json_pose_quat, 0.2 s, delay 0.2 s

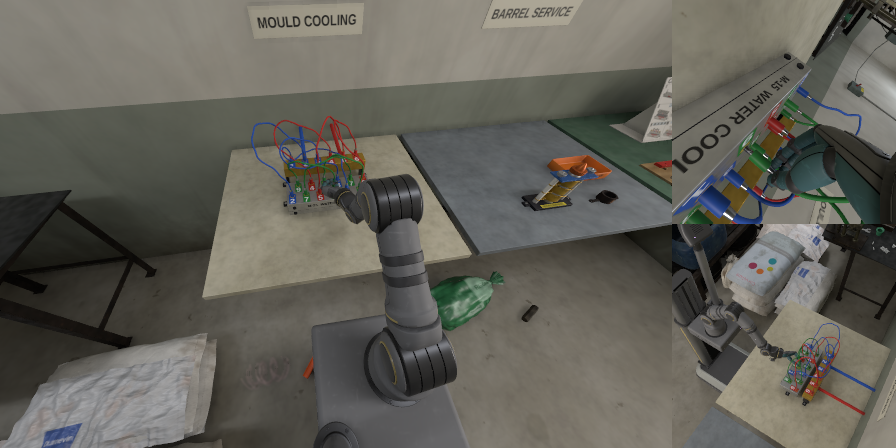R 659 61 111, 93 -28 -21, 29 96 0, 2, tips 13 30 106, 20 46 105, 6 44 107. Base. Head -9 52. Camera 12 147 677, 62 -9 -78, -15 -99 0
{"arm": {"position": [0.659, 0.061, 0.111], "rotation": [0.620, 0.113, 0.771, -0.093], "gripper": 0.002, "thumb": [0.013, 0.030, 0.106], "index": [0.020, 0.046, 0.105], "middle": [0.006, 0.044, 0.107]}, "base": [0.000, 0.000, 0.000], "head": [-0.149, 0.899]}

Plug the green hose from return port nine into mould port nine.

{"arm": {"position": [0.658, 0.061, 0.082], "rotation": [0.617, 0.113, 0.773, -0.094], "gripper": 0.000, "thumb": [0.014, 0.047, 0.100], "index": [0.019, 0.041, 0.104], "middle": [0.005, 0.034, 0.102]}}
